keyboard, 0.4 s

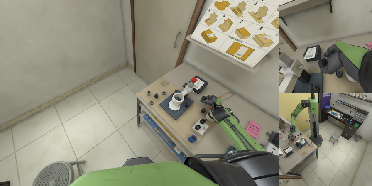R 451 657 408, -30 69 65, 91 2 41, 28, tips 14 24 125, 24 67 125, 6 67 125, -10 43 56. Base. Camera 801, 0 82 58, 100 0 0

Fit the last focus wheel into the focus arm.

> a18 f1 w19 i12 q9 j6 x15 thumb 1 1 -1
